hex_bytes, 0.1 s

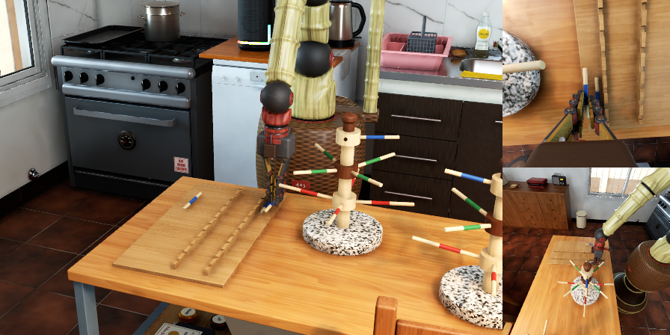R 66 744 1605, 0 100 -1, -92 0 38, 8. Base. Camera 795, 0 38 92, 100 0 0

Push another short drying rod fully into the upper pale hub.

7D67C46E88047CB7FFFFF800800800
